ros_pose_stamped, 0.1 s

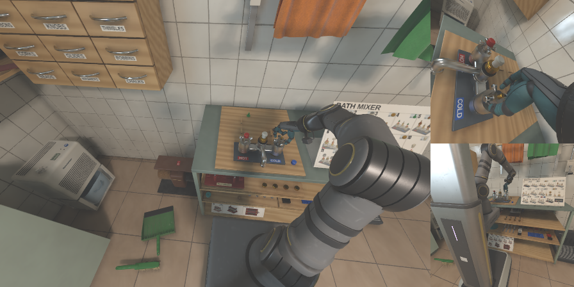R 487 -75 893, 1 0 -100, 69 72 0, 25, tips 13 13 104, 13 66 106, 5 36 62. Base. Camera 16 165 1405, 63 6 -77, 9 -100 0
pose: {position: {x: 0.4866, y: -0.0754, z: 0.8928}, orientation: {x: 0.372, y: 0.928, z: 0.000, w: 0.006}}
gripper: {position: 0.0255}
thumb: {thumb_x: 0.0129, thumb_y: 0.0129, thumb_z: 0.1043}
index: {index_x: 0.0132, index_y: 0.0655, index_z: 0.1056}
middle: {middle_x: 0.0054, middle_y: 0.0364, middle_z: 0.0620}
base: {forward: 0.0000, left: 0.0000, turn_left: 0.000}

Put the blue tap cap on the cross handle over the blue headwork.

pose: {position: {x: 0.4840, y: -0.0819, z: 0.9228}, orientation: {x: 0.372, y: 0.928, z: 0.000, w: 0.006}}
gripper: {position: 0.0261}
thumb: {thumb_x: 0.0131, thumb_y: 0.0124, thumb_z: 0.1043}
index: {index_x: 0.0132, index_y: 0.0659, index_z: 0.1056}
middle: {middle_x: 0.0054, middle_y: 0.0364, middle_z: 0.0622}
base: {forward: 0.0001, left: 0.0001, turn_left: 0.000}
